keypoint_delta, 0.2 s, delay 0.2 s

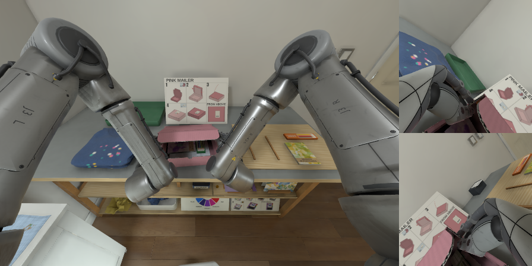R 85 398 461, -59 20 78, 80 5 59, 4, tips 17 39 135, 25 58 136, 7 60 136, -11 55 131. L -179 397 436, 42 20 89, 91 -5 -42, 3, tips 17 -39 135, 25 -58 136, 7 -59 135, -11 -55 131. Base. Head -5 39. Camera 538, 0 63 77, 100 0 0

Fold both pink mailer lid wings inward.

R501506498502500500494499496t501516495i498491497m500494498r500499500 L500507499498497500507496496t500486496i499506498m499505498r500503498 B500500500
